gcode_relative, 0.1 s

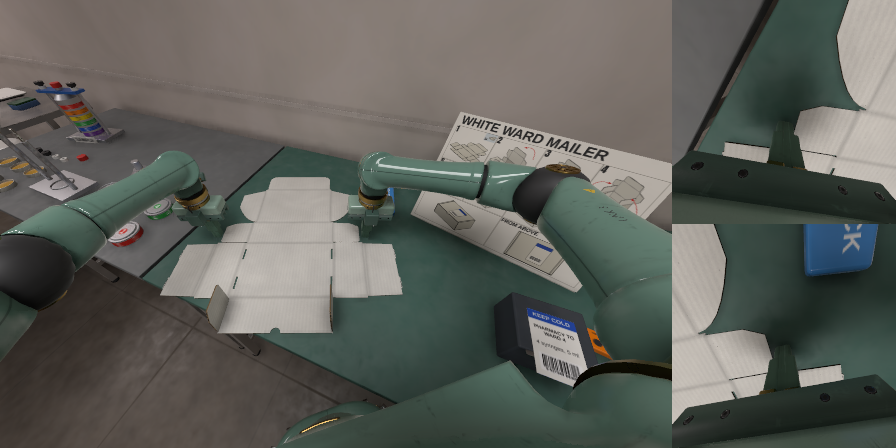R 515 -215 12, 0 3 -100, -27 -96 -3, 0. L 631 191 12, 0 -3 -100, -27 -96 3, 0. Base. Head -16 48. Camera 143 -22 503, 64 -18 -74, -27 -96 0

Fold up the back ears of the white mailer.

T1 G91 G1 X0.9 Y2.1 Z1.0
T2 G91 G1 X-0.6 Y-1.9 Z1.0
